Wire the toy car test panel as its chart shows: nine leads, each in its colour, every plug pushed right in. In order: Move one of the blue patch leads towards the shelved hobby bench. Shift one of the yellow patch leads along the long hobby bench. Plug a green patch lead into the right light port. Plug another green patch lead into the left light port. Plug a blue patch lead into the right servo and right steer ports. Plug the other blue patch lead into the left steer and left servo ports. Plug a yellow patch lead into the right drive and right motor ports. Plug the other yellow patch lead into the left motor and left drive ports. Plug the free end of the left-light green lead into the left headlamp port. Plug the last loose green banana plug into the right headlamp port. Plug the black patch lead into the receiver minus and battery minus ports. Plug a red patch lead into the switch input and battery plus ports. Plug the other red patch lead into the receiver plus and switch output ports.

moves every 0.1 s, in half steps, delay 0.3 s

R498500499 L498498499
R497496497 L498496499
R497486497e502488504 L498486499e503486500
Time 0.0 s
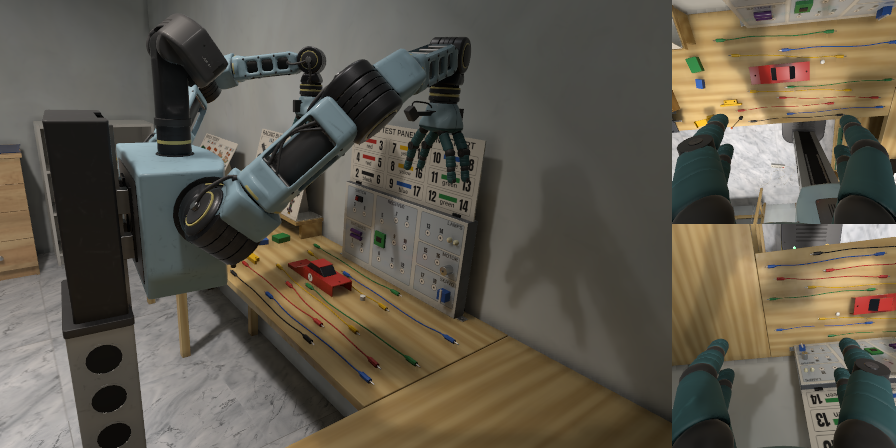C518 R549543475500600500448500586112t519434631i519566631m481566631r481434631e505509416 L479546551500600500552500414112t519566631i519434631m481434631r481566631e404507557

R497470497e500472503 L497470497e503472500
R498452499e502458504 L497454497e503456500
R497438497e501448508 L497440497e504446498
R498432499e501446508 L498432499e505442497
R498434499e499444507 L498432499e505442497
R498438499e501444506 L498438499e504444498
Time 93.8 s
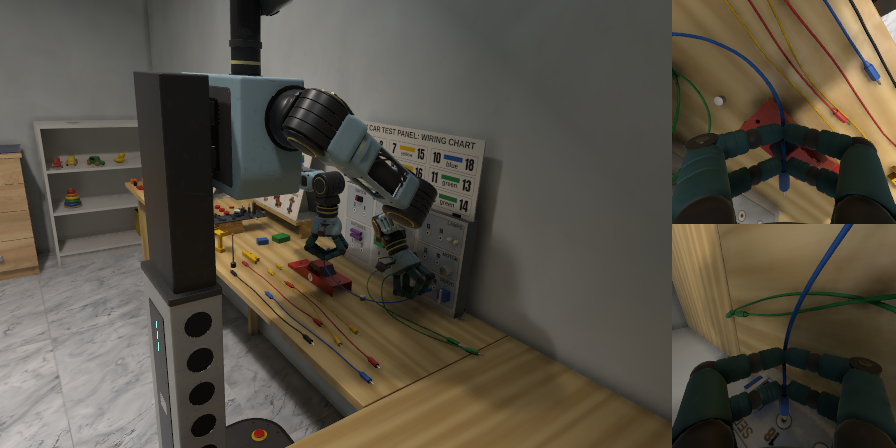C518 R558637513541576450455564562000t519494610i519507610m481510608r481491608e536560473 L494624539500600500401500515000t519505610i519492610m481491609r481509608e435566588

hold
R502498501t500506496i500491494m500494496r500506496
R503496502t500510491i500484487m500487489r500514489
R506494505t500515485i500478477m500480480r500520480
R510494507t500516483i500477473m500479477r500521477
R513496509t500516485i500478475m500481480r500519480
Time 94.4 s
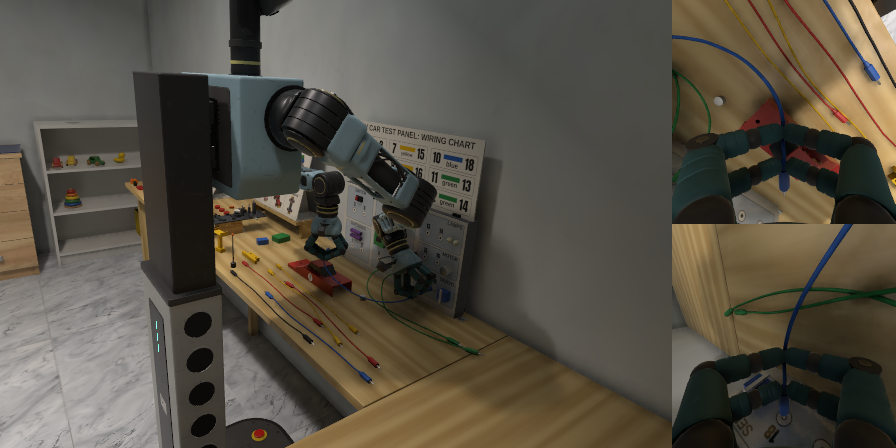C518 R558637513541577451455564562000t519494609i519507610m481509608r481491608e536560472 L494624539500600500401500515000t519505610i519492610m481491609r481509608e435566588

R515498511m500480479r500519479
R516498512t500515485i500478475
R518496513
R518498513 L502500501
hold
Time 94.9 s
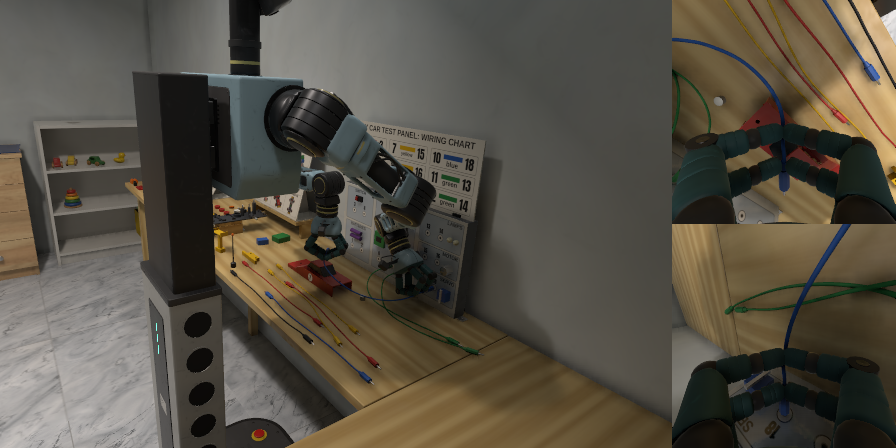C518 R559637514541577451455564562000t519495608i519506609m481507607r481493607e536560474 L493624539500600500401500515000t519505610i519492610m481491609r481509608e435566588

hold
hold
hold
R508498503t500513487i500480478m500482482r500518482
R504498501t500504494i500491490m500492492r500508492
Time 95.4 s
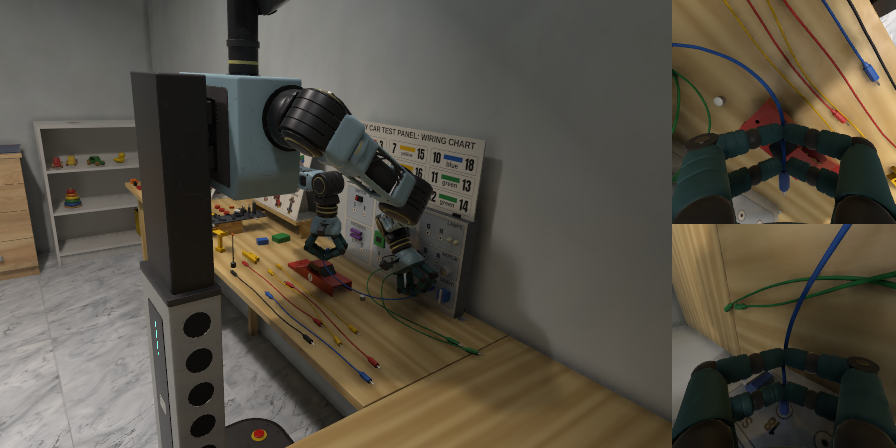C518 R560637515541577451455564562000t519495608i519505609m481507607r481493607e535559475 L493624539500600500401500515000t519505610i519492610m481491609r481509608e435566588

R500496500t500492500i500506499m500505500r500495500
R494492501t500488501i500512501m500510502r500490502
R488486503t500487502i500513501m500512502r500488502
R476478502500502500500t500492502m500511503 L500498497
R453470493506508505500t500498500i500504500m500504501r500496501e519490481 L513492492501510498500
R434464479516514512500 L531486488501524498500
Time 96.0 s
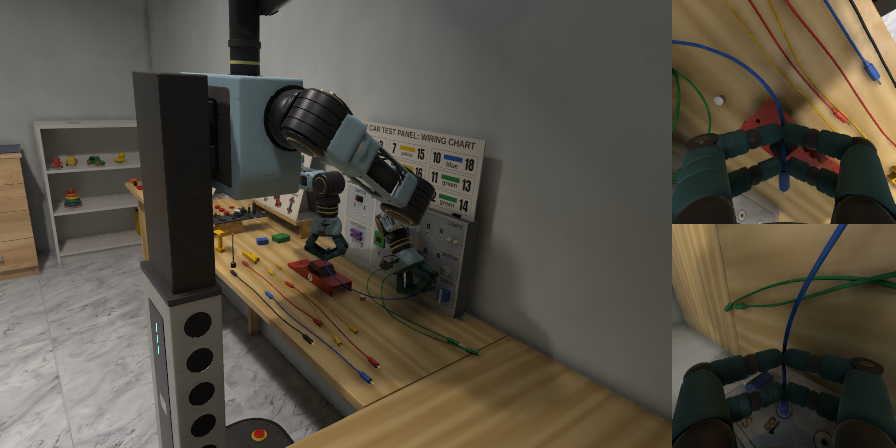C518 R560636515541577451455564562008t519487608i519511608m481512608r481488608e536559474 L494624539500600499401500515000t519505610i519492610m481491609r481509608e435566588

R419472451532526524500i500499500r500501500 L559478484500542500500
R413482426546536531500m500499500 L581472477500558500500
R410490409558546535500 L599468473500568500500
R413490402562548533500 L604464472501574498500e599460466
R426486394562550528500 L605464475501572498500
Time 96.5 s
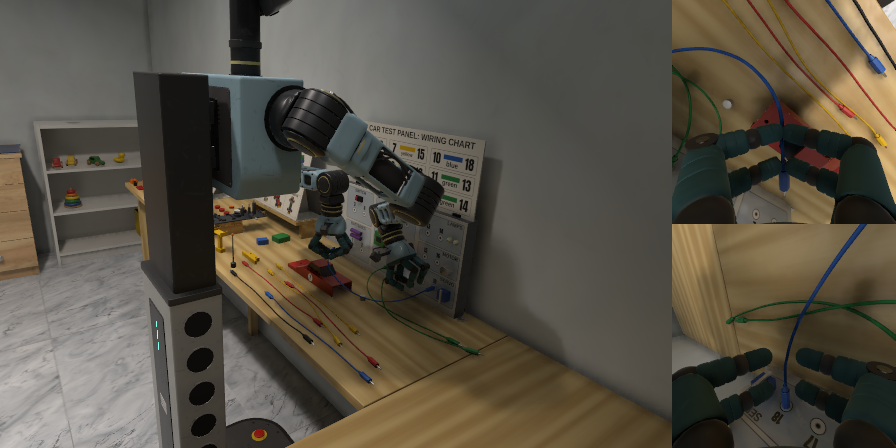C518 R551632513534582455456556570019t519483609i519518609m481518609r481482609e540558467 L498622538500600500403500526000t519505610i519492610m481491609r481509608e440565587

R444478387555548523500 L599468480501568498500
R473468384543544516500 L586480491500554500500
R502460385530538510500 L575492503500540500500
R524458399516530505500 L563506516500524497500
R533462415508524503500 L552516523500514497500
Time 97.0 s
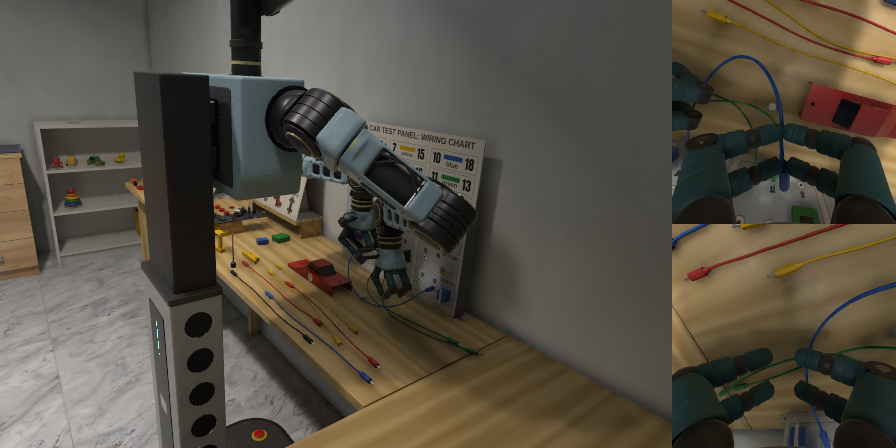C518 R534629492504599490478510597018t519483609i519517609m481517609r481483609e543553421 L520616533499600500429500571000t519505610i519492610m481491609r481509608e461557579

R532470436502516501500 L542522528
R523478455500510500500 L531520525
R514488473 L518514516
L507506508
hold
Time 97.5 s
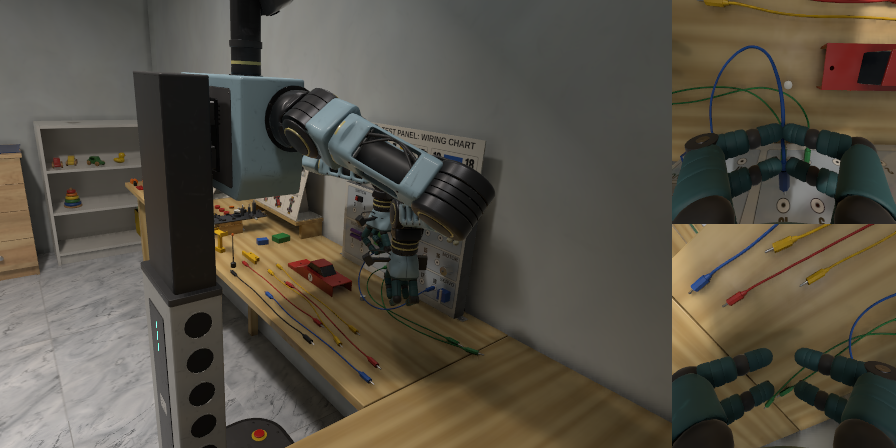C518 R539622475500600501496499600018t519483609i519517609m481517609r481483609e538538403 L533618536499600500441500581000t519505610i519492610m481491609r481509608e467554574

hold
R497498500
hold
R497498500500502500500
hold
hold
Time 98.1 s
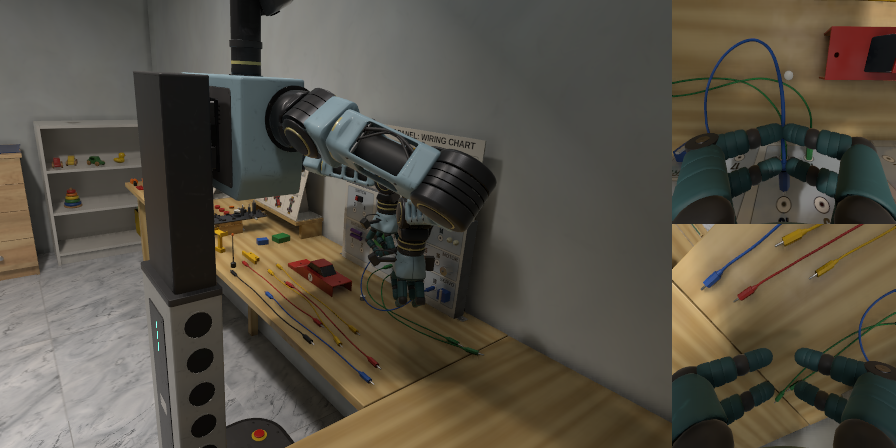C518 R540621472500600501497499600018t519483609i519517609m481517609r481483609e538537401 L534619538500600500441500581000t519505610i519492610m481491609r481509608e467555573

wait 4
L499498502
R496498502
hold
L497498500
hold
hold
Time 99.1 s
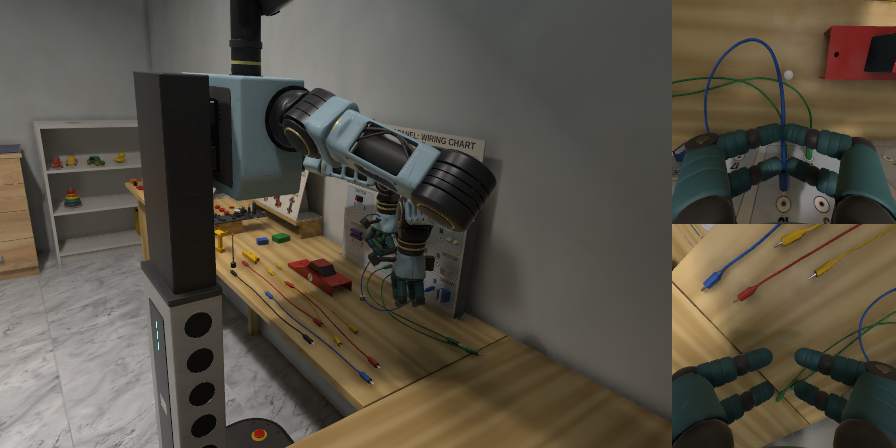C518 R540621472500600501498499600018t519483609i519517609m481517609r481483609e538537401 L535619538500600500441500581000t519505610i519492610m481491609r481509608e467554573

L504498505501500498500
L510498510501502498500
L513498512
L513500512501502498500
L512500511
L510500510
L507498508
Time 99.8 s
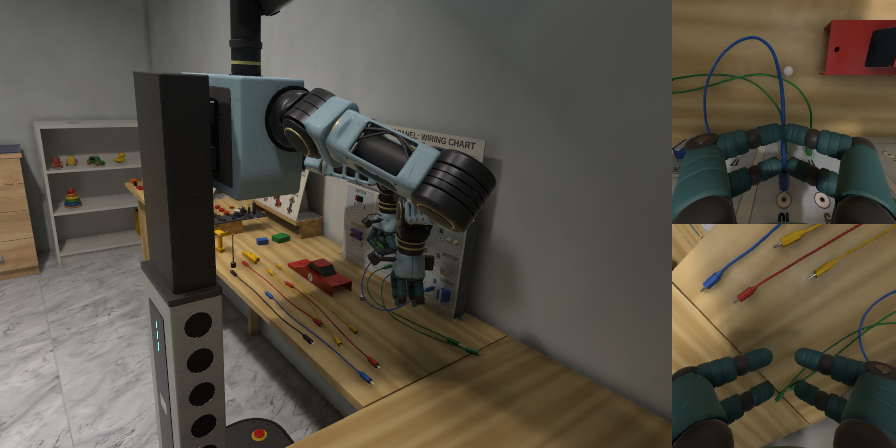C518 R540621472500600501498499600018t519483609i519517609m481517609r481483609e538537402 L536619539500600501441500581000t519505610i519492610m481491609r481509608e468554572

hold
hold
R499500502
hold
hold
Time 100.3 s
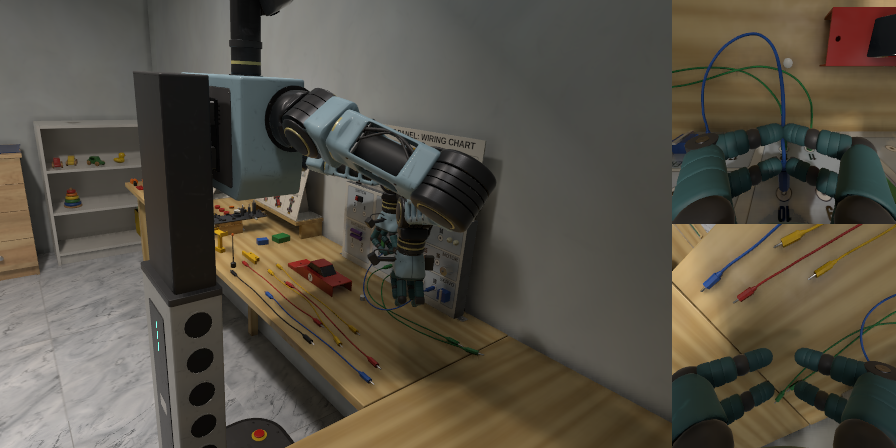C518 R540621472500600501498499600018t519483609i519517609m481517609r481483609e538537402 L538619540501600501442500581000t519505610i519492610m481491609r481509608e469553572

hold
L502498504t500496497i500507496m500504497r500496498
L505498506t500491492i500514488m500512490r500488491
L510496510t500486486i500521479m500519481r500481482
L513498512t500484483i500523474m500522477r500479477
L515498513t500484485i500522475m500519480r500481480
L518498516r500481479
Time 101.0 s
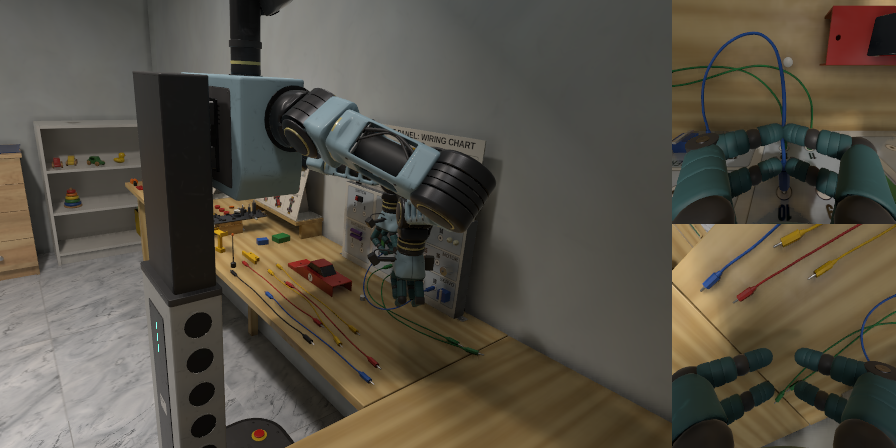C518 R540621472500600501498499600018t519483609i519517609m481517609r481483609e538537402 L539619541501600501442500581000t519505609i519493609m481492608r481508608e469553571

L515498516t500484485i500522475m500519479
L510500510
hold
L510500510
hold
